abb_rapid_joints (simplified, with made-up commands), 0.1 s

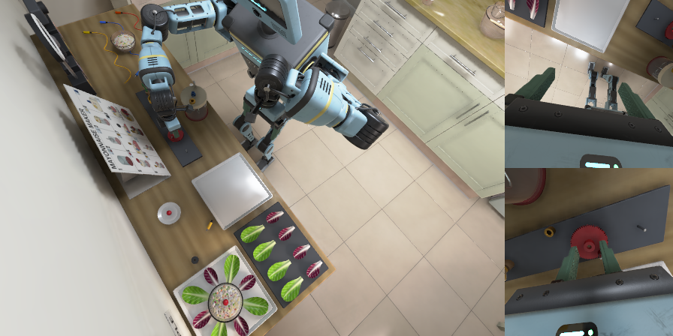R joints 128 18 -108 82 -78 78 75, 561 -83 907, 0 0 -100, 25 97 0, 36. L joints 157 48 -92 105 123 -108 62, 412 240 1185, 0 0 -100, 0 -100 0, 110. Torso joints 396. Base. Camera 774 469 1819, -34 -20 -92, -70 71 10
T_ROB_R: MoveAbsJ [128.1,18.3,-107.8,81.6,-77.9,77.5,75.0], v10, fine, tool0;
T_ROB_R: g_MoveTo 36.2;
T_ROB_L: MoveAbsJ [157.1,48.4,-92.4,105.3,123.3,-108.3,62.0], v10, fine, tool0;
T_ROB_L: g_MoveTo 110.0;
Set_torso [395.6];
Set_base [0.0,0.0,0.0];

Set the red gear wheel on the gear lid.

T_ROB_R: MoveAbsJ [127.6,18.2,-108.2,81.8,-78.5,76.7,75.3], v150, fine, tool0;
T_ROB_L: MoveAbsJ [157.2,48.4,-92.3,105.2,123.5,-108.4,62.0], v40, fine, tool0;
Set_torso [393.3];
